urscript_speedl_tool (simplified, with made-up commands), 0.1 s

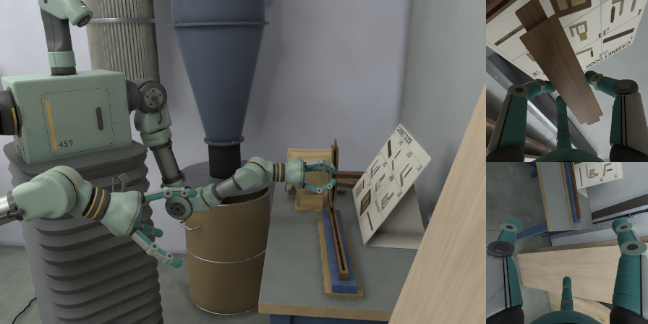R -152 380 746, 78 51 35, 60 -45 -66, 142, tips 0 -82 147, 71 41 147, -71 41 147. L 266 422 1171, 100 5 -1, 1 2 100, 44, tips 0 40 147, 15 -19 143, -15 -20 142. Base. Camera 600, -1 31 95, 100 2 0

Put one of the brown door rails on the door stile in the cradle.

right: speedl(in_tool([0.000, 0.000, 0.000, 0.00, 0.00, 0.00]), a=5)
right: rq_move(0)
right: set_thumb([0.000, 0.000, 0.000])
right: set_index([0.000, 0.000, 0.000])
right: set_middle([0.000, 0.000, 0.000])
left: speedl(in_tool([0.022, 0.002, -0.009, -0.08, 0.01, -0.09]), a=5)
left: rq_move(204)
left: set_thumb([0.000, 0.000, 0.000])
left: set_index([0.000, 0.000, 0.000])
left: set_middle([0.000, 0.000, 0.000])
set_base([0.000, 0.000, 0.00])
